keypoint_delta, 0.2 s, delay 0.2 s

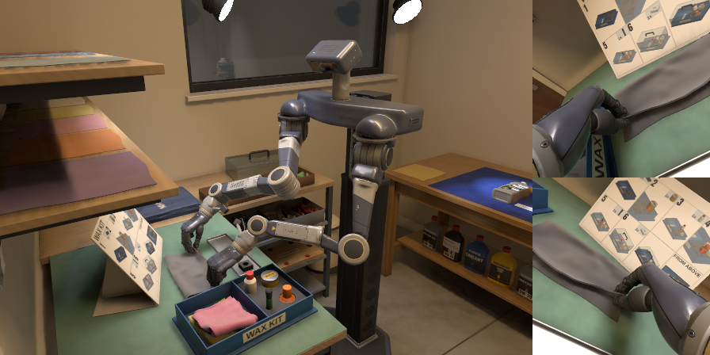R -302 750 1237, -9 97 -21, -83 -19 -53, 0, tips 16 39 126, 23 51 126, 9 52 128, -10 43 56, -22 41 51. L -186 750 1026, -21 98 -2, 86 19 47, 0, tips 17 -41 125, 24 -52 126, 8 -48 126, -10 -43 56, -22 -41 51. Base. Camera 1576, -1 35 94, 100 3 0

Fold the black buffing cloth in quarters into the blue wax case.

R500500500t500518494i498493497m497489494r500500500l501499501 L500500500t499485494i498508497m498506496r500500500l500500500 B500500500
